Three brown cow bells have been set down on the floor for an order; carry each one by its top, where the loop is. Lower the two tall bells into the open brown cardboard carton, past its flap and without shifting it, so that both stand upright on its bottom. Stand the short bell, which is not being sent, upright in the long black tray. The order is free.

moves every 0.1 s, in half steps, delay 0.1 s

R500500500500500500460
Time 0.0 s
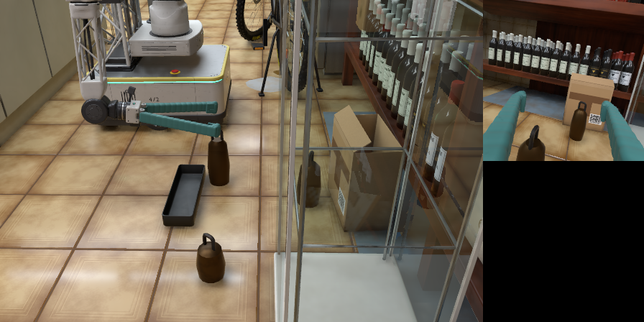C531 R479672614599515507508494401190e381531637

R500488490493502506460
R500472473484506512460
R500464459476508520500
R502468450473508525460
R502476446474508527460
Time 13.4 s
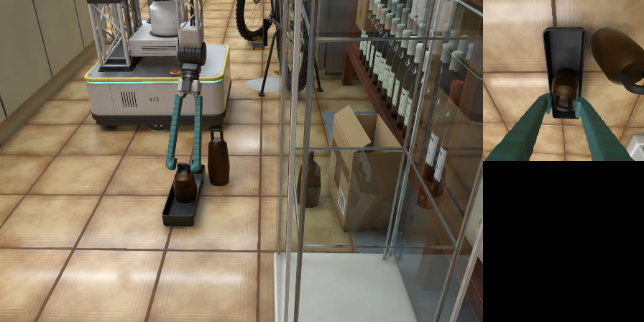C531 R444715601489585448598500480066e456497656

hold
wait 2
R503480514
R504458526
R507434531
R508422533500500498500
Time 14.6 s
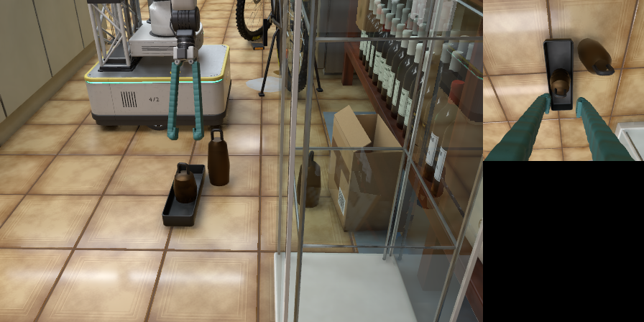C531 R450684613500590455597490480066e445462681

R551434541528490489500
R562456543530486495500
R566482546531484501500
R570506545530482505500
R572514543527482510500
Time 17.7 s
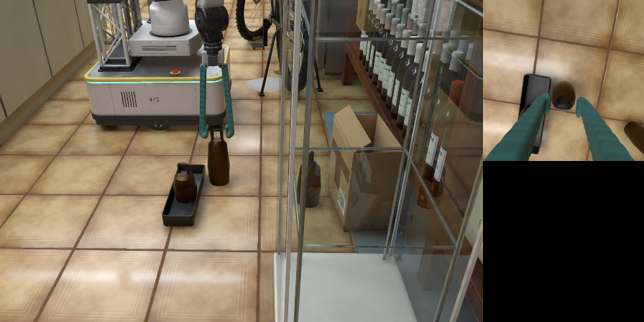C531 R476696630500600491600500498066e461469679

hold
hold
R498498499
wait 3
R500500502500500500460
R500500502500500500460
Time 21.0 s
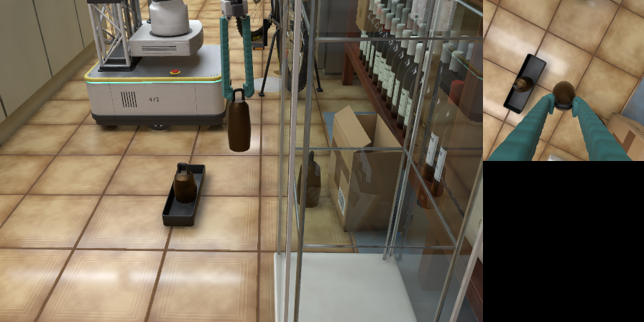C531 R501649621502600492594501534045e461447706

R576426474500470498500
R577428471498468499500
R579430471497468497500
R582432472497468497500
R581434470499468496500
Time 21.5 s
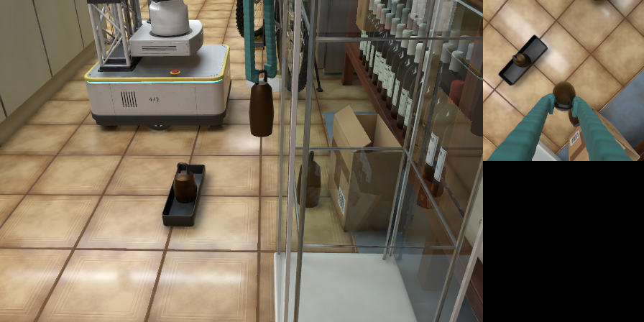C531 R521630614504600494580500560045e467447709

R583436470500466498500
R583438470498466499500
R585440469498466499500
R587440469497466497500
R587444469497468497500
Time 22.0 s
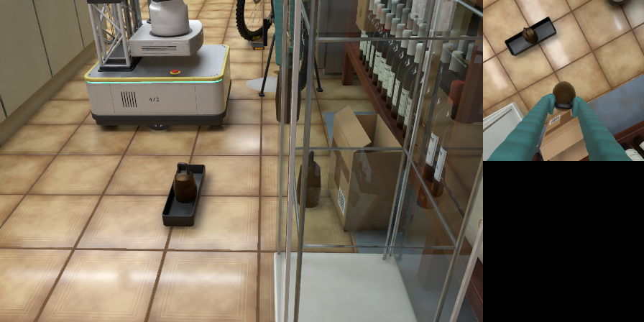C531 R546613605506600496555500584045e476452707

R591448468497468497500
R593450468497468497500
R591454468497468497500
R593456468497470497500
R595460467497472497500
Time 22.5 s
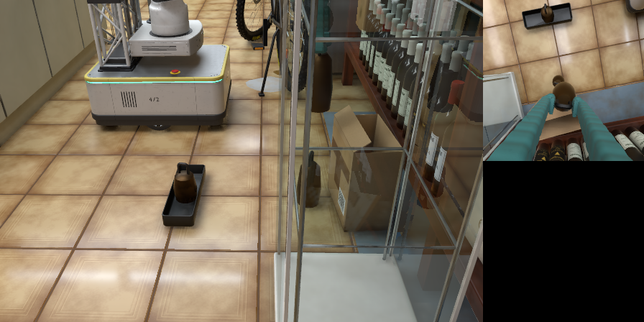C531 R571601596507600499529499596045e488463700

R596466465497472497500
R598472464497472497500
R595482467497476497500
R587490469497480497500
R578500473497484497500
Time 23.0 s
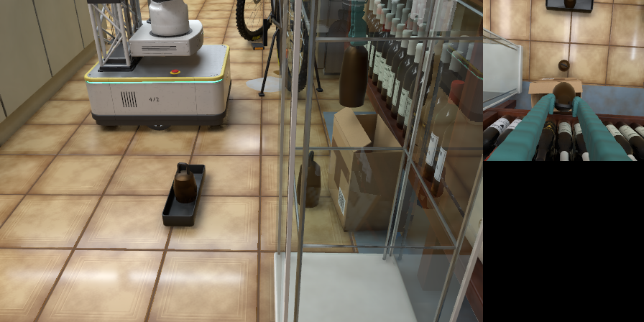C531 R593596589507600500508499600045e505485689

R568508476499486496500
R555518481499488496500
R543522484500490498500
R532520488498492499500
R523518492
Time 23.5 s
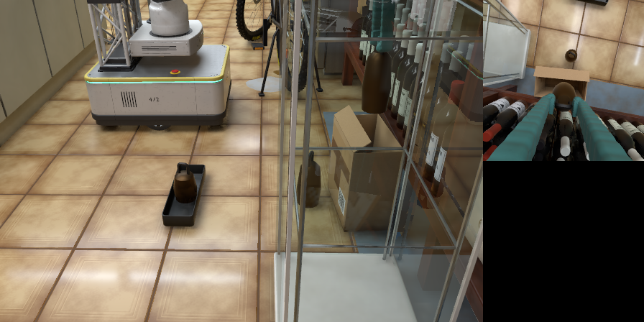C531 R607601584508600500497500600045e516506682

R512506497500498498500
hold
hold
hold
R498510500500500502500
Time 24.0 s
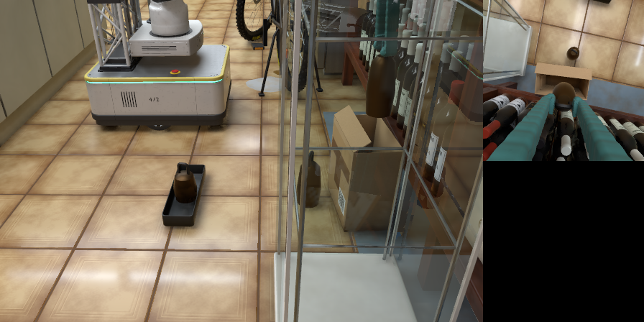C531 R608602583509600500496500600045e517507681

R496524501
R497542497499500504500
R498548490
R501566485500500502500
R498574482
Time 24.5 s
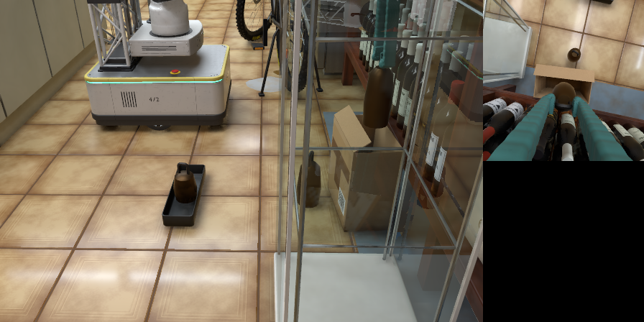C531 R608615581506600500496500600045e519512680

R499584480
R499584480
R502584481
R502586481
R500584482
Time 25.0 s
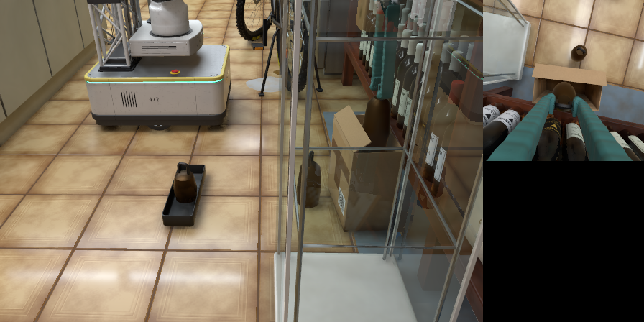C531 R608638576506600500496500600045e520523674

R499586480
R499584480
R499586480
R499586480
R501586479
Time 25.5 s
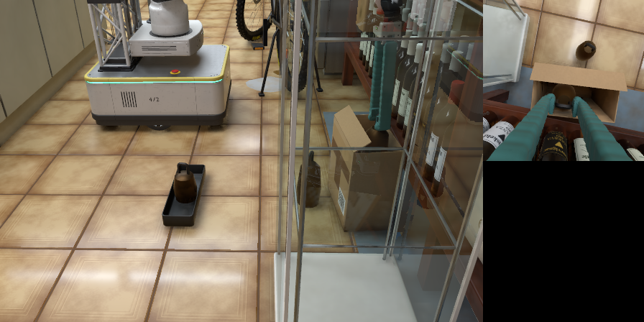C531 R608663570506600501496500600045e522538669

R500582482
R500576484
R501568487
R500562492
R501552494
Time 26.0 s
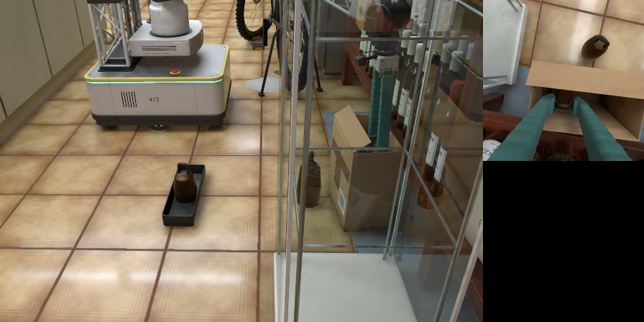C531 R609684566506600501496500600045e524554665

R499544496
R500538500
R500530500
R500520500
R500512502
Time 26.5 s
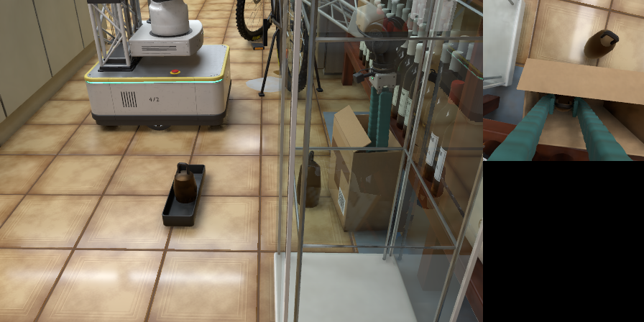C531 R609694566506600500496500600045e524561664

R500504502
hold
hold
R498500500500500500521
hold
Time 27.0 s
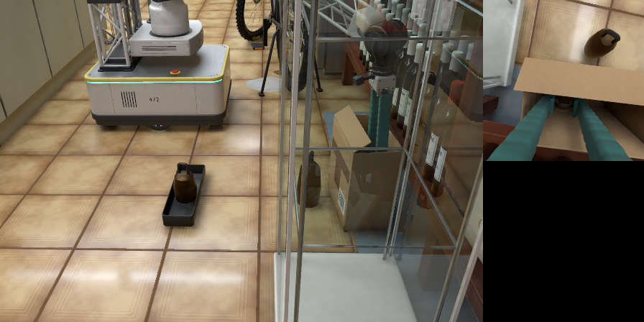C531 R609695566506600500496500600045e524561664

hold
R500500500
hold
hold
hold
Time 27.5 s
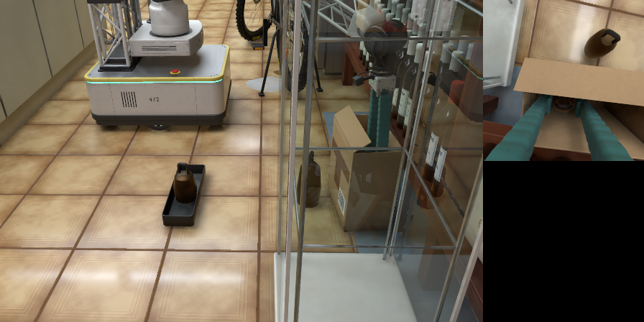C531 R609695566506600500496500600066e524561664

R500500500
hold
hold
hold
R500472500
R500442500
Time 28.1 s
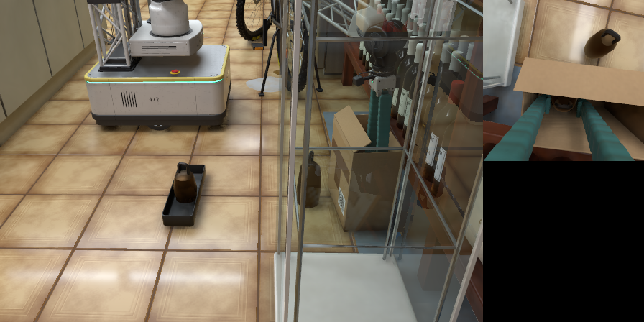C531 R609694566506600500496500600066e524560664

R500410500
R498400500
R496388501
R490390500500502502500
R472394503500508502500
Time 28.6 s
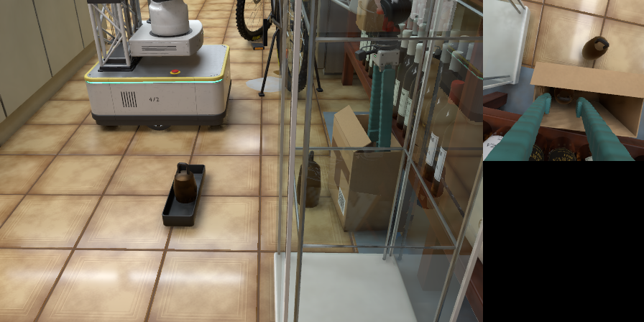C531 R608670566506600500497500600066e522545666

R451402503502510500500
R433416506502512500500
R421438506500514500500
R411460513500516500500
R399474518500516500500
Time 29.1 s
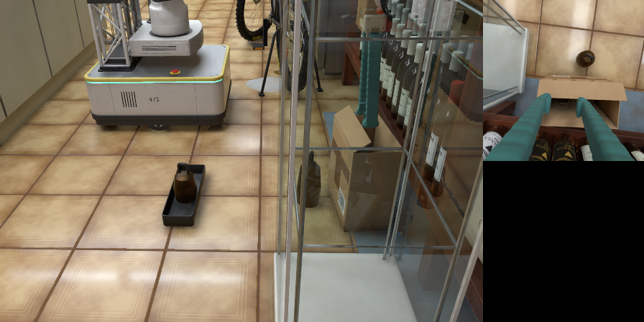C531 R592649567507600499508501600066e509513671

R395502525502518501500
R399522532502518501500
R411548542502518501500
R424562545500518502500
R442578549500518502500
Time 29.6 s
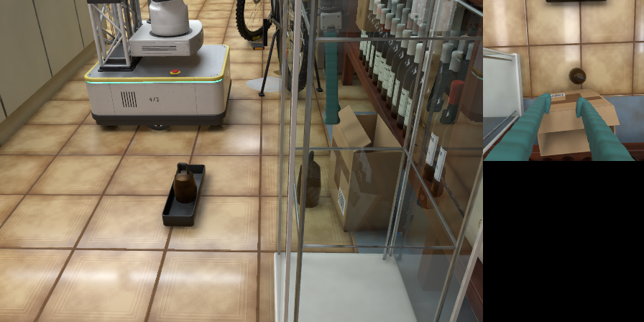C531 R567654575509600498524500597066e495492676

R456588549500516502500
R471590550502514501500
R484586547502512501500
R493574541500510502500
R498560533500508502500
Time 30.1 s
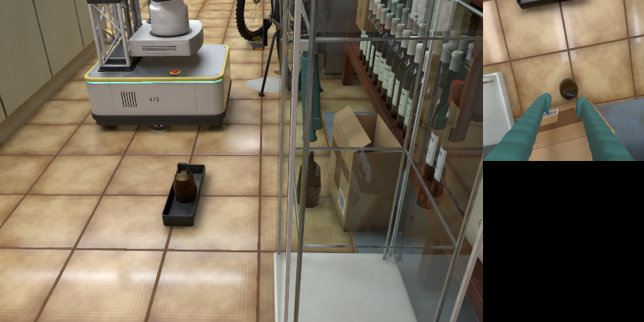C531 R558677588508600497537500593066e496492676

R501536522
R500516508
hold
hold
R502516500
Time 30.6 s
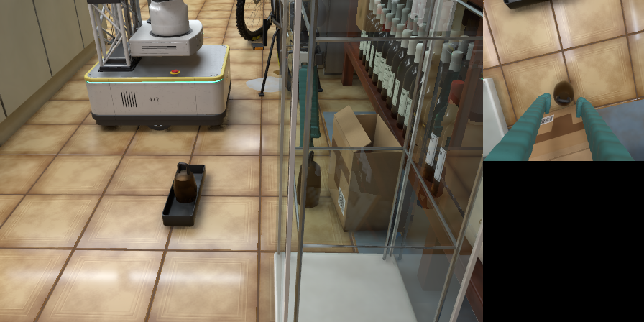C531 R558684591508600497539500592066e497494676

R504534499
R504548499
R505546497
R503546497
R503538497
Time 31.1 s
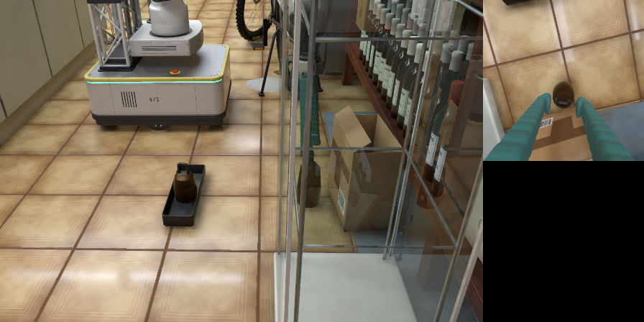C531 R559694591507600497539500592066e500502672

R502530500
R502524500
R502512500
hold
hold
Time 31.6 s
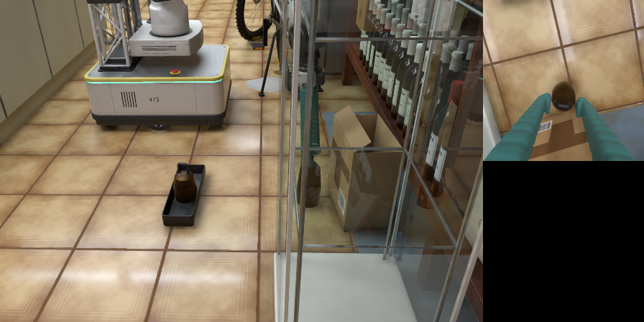C531 R559701591508600497539500592066e501505671

R500498500500500500460
R500498500500500500460
R500498498500500500460
R500500500500500500460
R500500500500500500460
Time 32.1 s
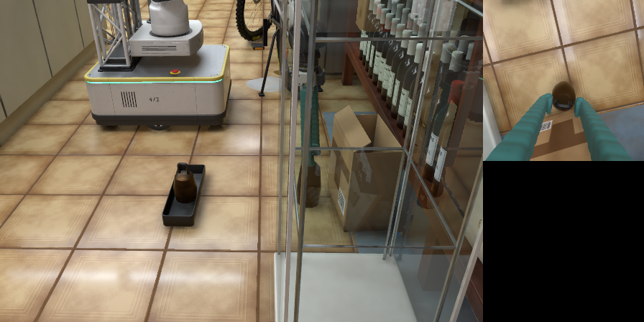C531 R559701591508600497539500592049e501505671

R500500500500500500460
R500498500500500500490
R500498500500500500490
R500498500500500500490
hold
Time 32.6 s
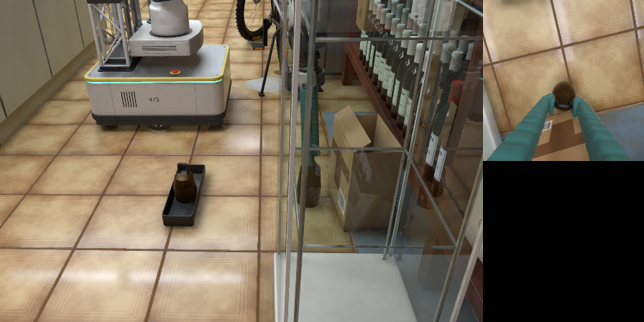C531 R559701591508600497539500592045e501505671

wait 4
R500482500
R500462500
R502436500
R500420500498498499500
R500404500498496499500
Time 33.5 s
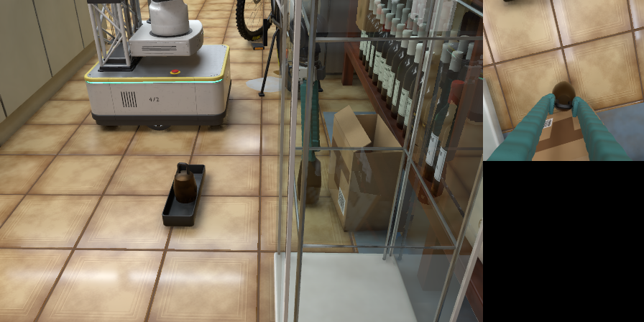C531 R559692591508600497539500592045e499498674

R502392500500494500500
R502386501502492501500
R504386499500490502500
R504384499500490500500
R506386501500490500500
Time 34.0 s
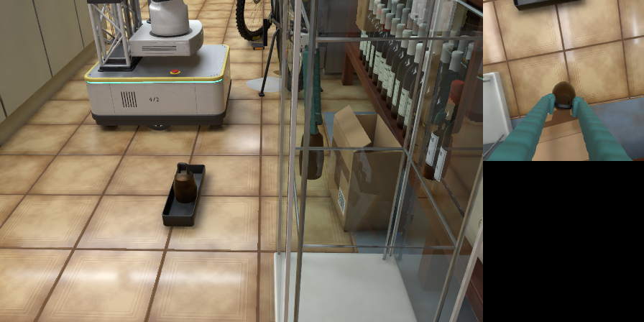C531 R560661591508600498532500595045e493483682

R508384500500490500500
R509386502498488500500
R511388502498488500500
R513386501500488500500
R516386500500488500500
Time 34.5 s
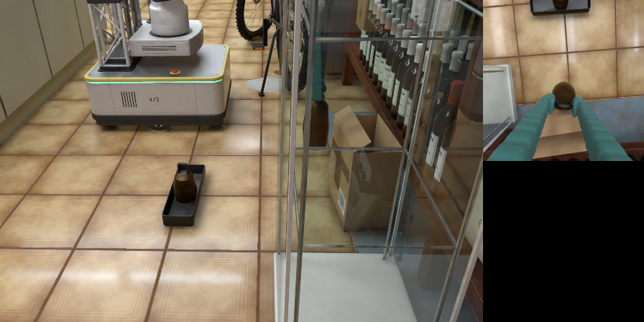C531 R562634591508600498523500597045e490472690

R521388501500488498500
R525388502498488499500
R530392503500488500500
R542396504500488500500
R557406505500488498500
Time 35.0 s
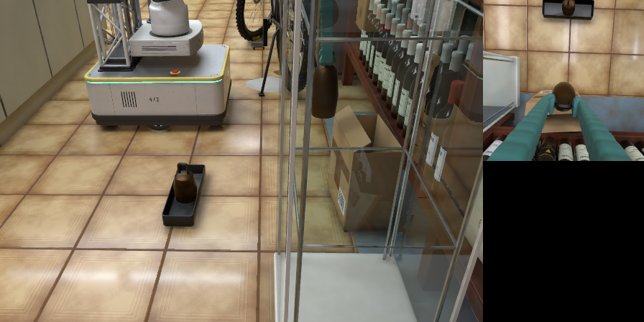C531 R570603592508600500510499599045e490469695

R578430506498488499500
R592460507498490499500
R597502510500490498500
R588526508500492498500
R576540507499494496500
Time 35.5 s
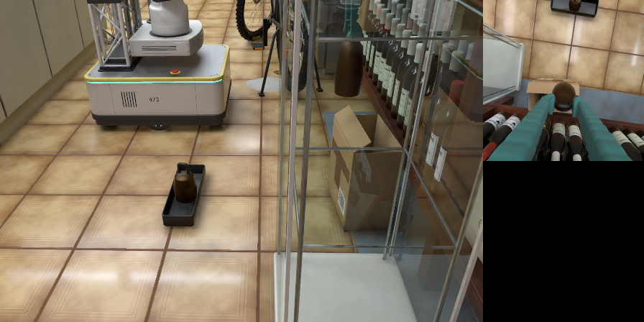C531 R591595594507600500501500600045e504480693

R563540506499494496500
R553536506500494498500
R542532504
R533522502500498498500
R525516502
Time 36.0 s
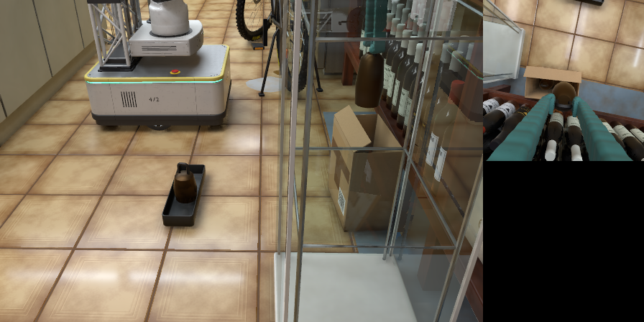C531 R605605595508600500497500600045e513490691

R513506503
hold
hold
hold
R498508499
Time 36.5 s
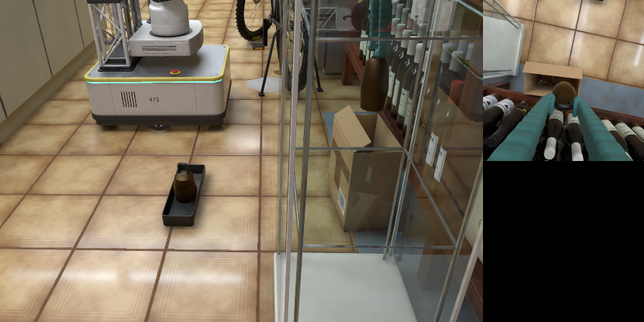C531 R608607595509600500497500600045e513491691

R498522499
R498540499
R498550500
R498566500
R498576500
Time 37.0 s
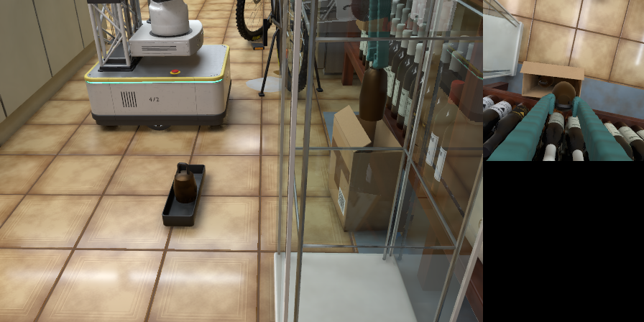C531 R607622595509600500497500600045e514492690

R498584500
R499584502
R500584502
R500586500
R498588500
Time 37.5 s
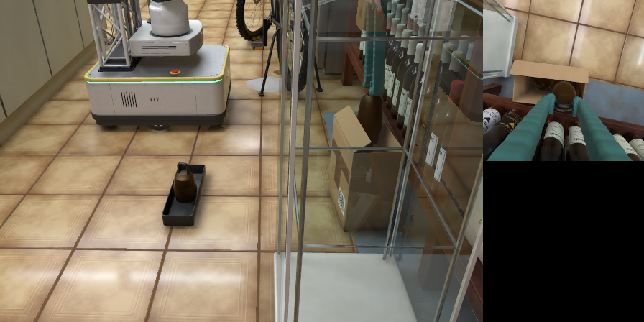C531 R607646595509600500497500600045e517499687

R500586500
R500584500
R498588500
R500584500
R500586502
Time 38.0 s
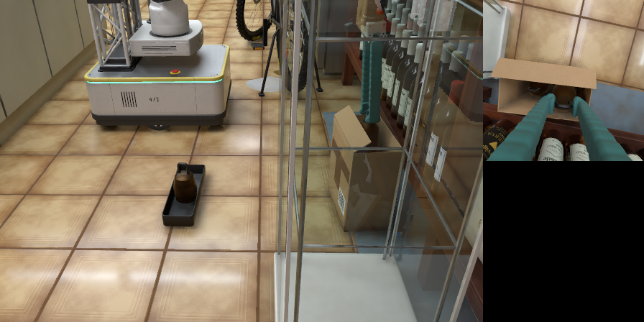C531 R607668595509600500497500600045e520510683

R499582502
R498574500
R500566500
R500560500
R500554500
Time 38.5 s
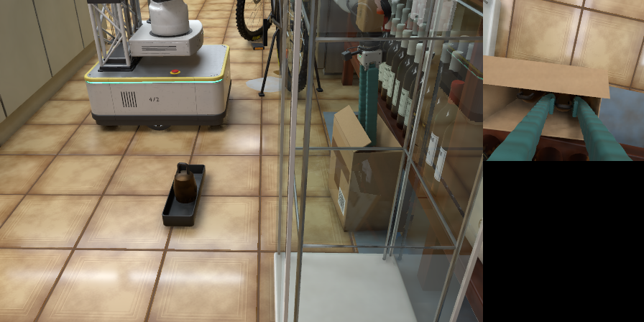C531 R607689595509600500497500600045e524521679

R500544500
R499536502
R500528502
R500518500
R500512500
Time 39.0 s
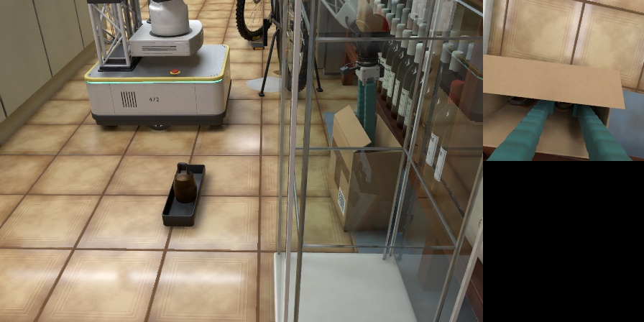C531 R607699595509600500497500600045e525526677

R500506500
hold
hold
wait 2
R500500500498500500521
hold
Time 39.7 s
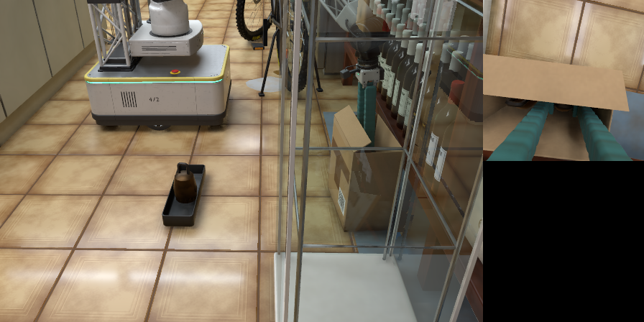C531 R608700595509600501497500600045e526527677

hold
hold
hold
hold
hold
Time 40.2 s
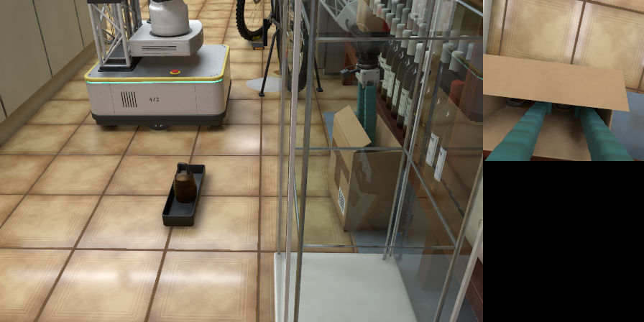C531 R608700595509600500497500600066e526527677

hold
hold
hold
R500476500
R500450500
R500422500
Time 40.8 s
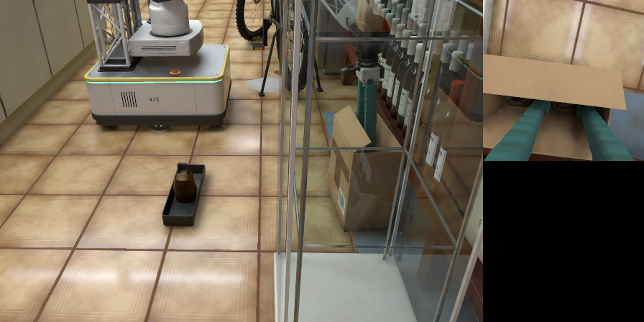C531 R608695595509600500497501600066e525524678

R498410500
R500398500
R500396500
R499398502
R494400508
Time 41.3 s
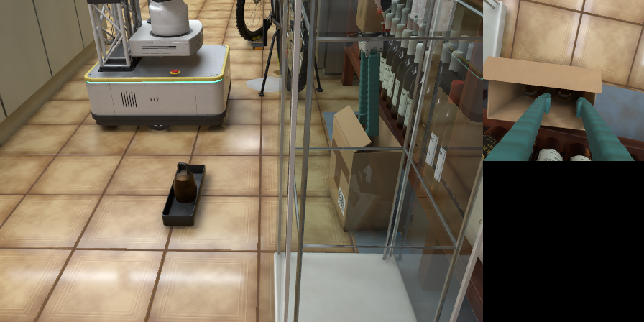C531 R607667595509600499497501600066e520509683

R489410513497500495500
R485422516489498490500
R482432519484500485500
R479444524482500484500
R474448527481500482500
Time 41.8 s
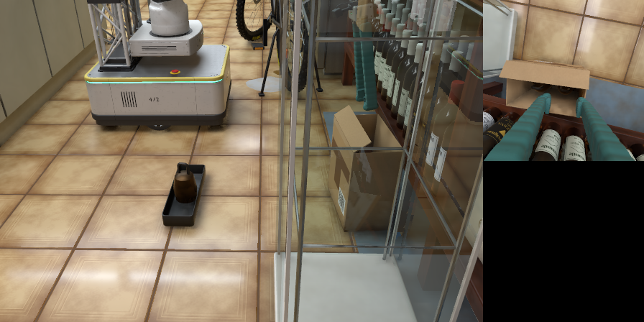C531 R603648600521597487497514599066e509482695

R469454534481500482500
R466458539481500482500
R468466537485500487500
R472476529490500492500
R484490518
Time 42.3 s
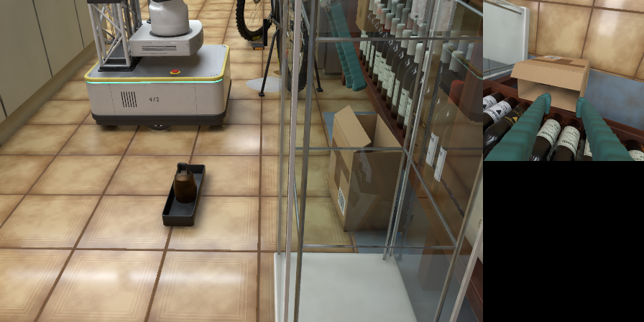C531 R595640609534590473500529596066e496460710

R493496506500500500500
hold
R500500500
hold
hold
